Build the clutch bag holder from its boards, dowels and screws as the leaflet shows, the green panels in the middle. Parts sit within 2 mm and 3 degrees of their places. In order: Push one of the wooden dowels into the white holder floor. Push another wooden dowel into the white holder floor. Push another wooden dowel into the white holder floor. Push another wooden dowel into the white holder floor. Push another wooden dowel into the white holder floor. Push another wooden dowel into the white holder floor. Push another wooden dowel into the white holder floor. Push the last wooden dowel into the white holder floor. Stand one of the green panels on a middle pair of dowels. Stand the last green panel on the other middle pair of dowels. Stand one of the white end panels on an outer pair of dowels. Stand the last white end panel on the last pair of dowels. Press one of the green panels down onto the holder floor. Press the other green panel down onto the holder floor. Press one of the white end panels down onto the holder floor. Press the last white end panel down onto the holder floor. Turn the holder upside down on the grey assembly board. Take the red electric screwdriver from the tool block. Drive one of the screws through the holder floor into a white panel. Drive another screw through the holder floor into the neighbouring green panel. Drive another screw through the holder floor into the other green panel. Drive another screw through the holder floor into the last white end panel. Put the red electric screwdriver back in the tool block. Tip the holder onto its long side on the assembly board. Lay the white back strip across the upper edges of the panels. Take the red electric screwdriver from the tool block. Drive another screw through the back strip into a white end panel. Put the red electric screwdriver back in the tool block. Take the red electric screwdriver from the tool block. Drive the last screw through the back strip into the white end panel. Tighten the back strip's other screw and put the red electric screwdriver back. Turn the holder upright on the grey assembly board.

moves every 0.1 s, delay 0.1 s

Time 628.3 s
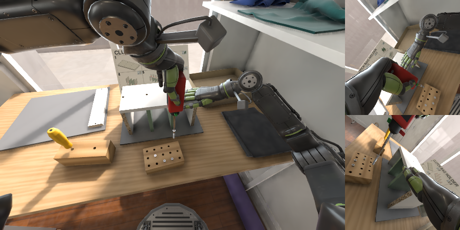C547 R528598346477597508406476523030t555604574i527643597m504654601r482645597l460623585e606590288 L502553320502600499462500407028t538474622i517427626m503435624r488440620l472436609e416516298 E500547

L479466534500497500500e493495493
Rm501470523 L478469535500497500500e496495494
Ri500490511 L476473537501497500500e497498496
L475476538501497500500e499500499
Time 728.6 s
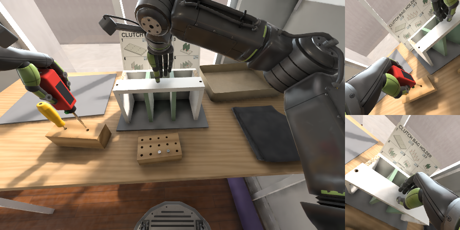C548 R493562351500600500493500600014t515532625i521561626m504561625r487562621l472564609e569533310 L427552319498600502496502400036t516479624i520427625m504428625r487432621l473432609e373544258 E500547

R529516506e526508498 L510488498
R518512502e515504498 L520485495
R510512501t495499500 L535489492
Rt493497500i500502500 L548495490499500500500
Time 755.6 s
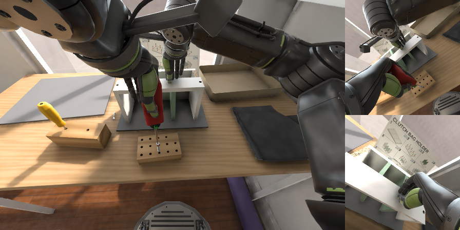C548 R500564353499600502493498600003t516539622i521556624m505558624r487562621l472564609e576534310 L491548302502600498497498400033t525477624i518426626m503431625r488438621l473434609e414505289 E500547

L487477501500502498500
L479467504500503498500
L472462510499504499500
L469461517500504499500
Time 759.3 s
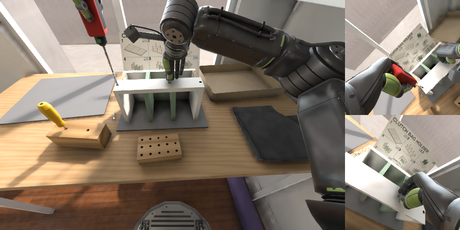C548 R500564353499600501493499600003t516539622i521556624m505558624r487562621l472564609e576535310 L454516348503600500480501402033t525477624i518426626m503431625r488438621l473434609e402515287 E500547

L501502501
L501500501
hold
hold
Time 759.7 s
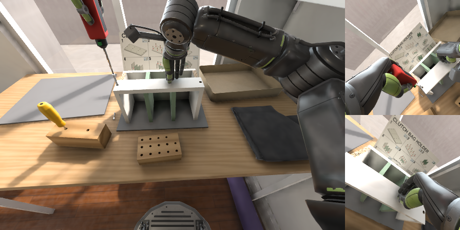C548 R500564353499600501493499600003t516539622i521556624m505558624r487562621l472564609e576535310 L454517348503600500480501402033t525477624i518426626m503431625r488438621l473434609e401515287 E500547

R501514499 L501501501
L501503500
L501503500
L502503501
hold
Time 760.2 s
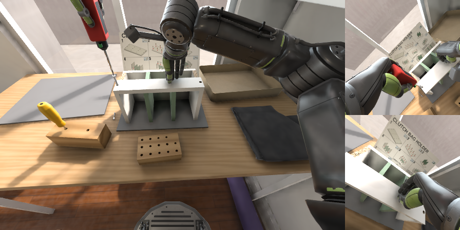C548 R500564353499600502493498600003t516539622i521556624m504558624r487562621l472564609e576535310 L454518348503600500480501402033t525477624i518426626m503431625r488438621l473434609e401516287 E500547

hold
L501498500
hold
hold
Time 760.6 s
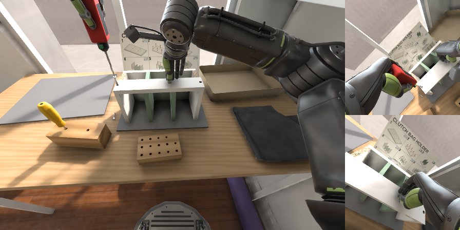C548 R500564353499600502493498600003t516539622i521556624m505558624r487562621l472564609e576535310 L454519348503600500480501402033t525477624i518426626m503431625r488438621l473434609e400517287 E500547

L501500501
L501502501
L501504501
L501505501
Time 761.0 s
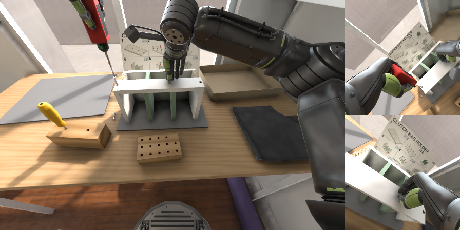C548 R500564353499600502493498600003t516539622i521556624m505558624r487562621l472564609e576535310 L454520348503600500480501402033t525477624i518426626m503431625r488438621l473434609e400517287 E500547

L501505501
L500506501
R501515500
L500507502
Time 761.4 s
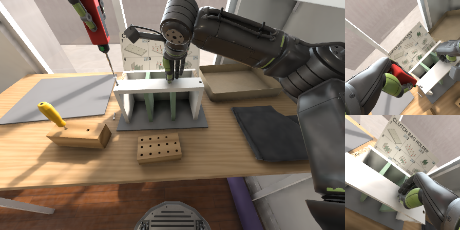C547 R500564354499600502493498600003t516539622i521556624m505558624r487562621l472564609e576535310 L453520348504600501480501402032t528477624i518426626m503432625r488440620l473434609e399518287 E500547

hold
L501507503t494455479r500501500
hold
L500507502499501501500t493455479r500499501
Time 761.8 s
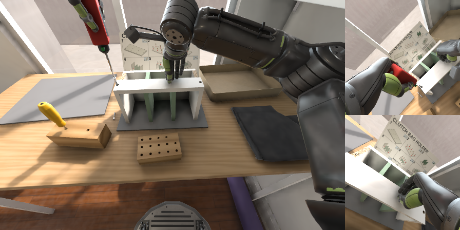C547 R500564354499600502493498600003t516539622i521556624m505558624r487562621l472564609e576535310 L453520348504600501480502402031t530476623i517426626m503433624r488441619l473434609e399518287 E500547

L500507502
L500507502t491455479r500498501
L501508502
hold
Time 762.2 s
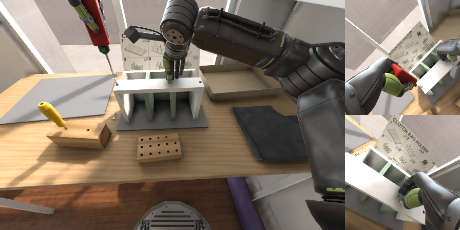C547 R500564354499600502493498600003t516539622i521556624m505558624r487562621l472564609e576535310 L453521348504600501480502402031t530476623i517426626m503433624r488441620l473434609e399518287 E500547

hold
L500507503t490456479r500499500
hold
Lt489455479r500501499
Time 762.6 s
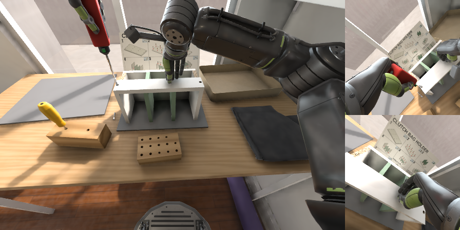C547 R500564354499600502493498600003t516539622i521556624m505558624r487562621l472564609e576535310 L453521348504600501481502402031t530476623i517426626m503433624r488440621l473434609e399519287 E500547

hold
hold
hold
Lt488455479i503532489r500501500
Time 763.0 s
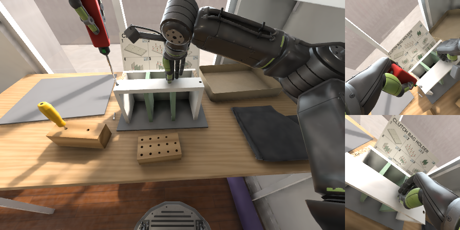C547 R500564354499600502493498600003t516539622i521556624m505558624r487562621l472564609e576535310 L453522348504600501481502402031t530476623i517426626m503433624r488440620l473434609e398519287 E500547

hold
L500505502
Lt487455479r500499500
L500505502
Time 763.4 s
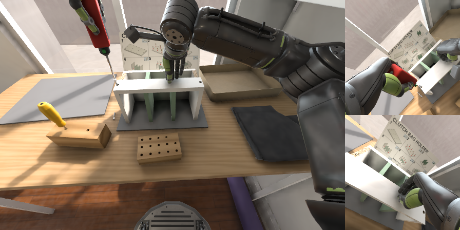C547 R500564354499600502493498600003t516539622i521556624m505558624r487562621l472564609e576535310 L453522348504600501481502402031t530476623i517426626m503433624r488440620l473434609e398519287 E500547

L500506502
Lt486455479m502511496r500503499
L500506502
hold
